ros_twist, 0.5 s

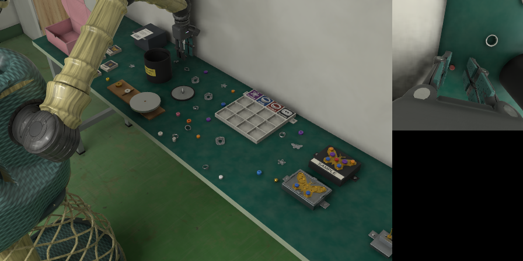R 909 29 837, 3 0 -100, -99 13 -3, 36. Camera -355 -1189 1923, 55 51 -66, 65 -76 -5

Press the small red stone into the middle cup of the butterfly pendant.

twist: {linear: {x: 0.001, y: 0.003, z: -0.005}, angular: {x: 0.00, y: 0.00, z: 0.00}}
gripper: {position: 0.036}
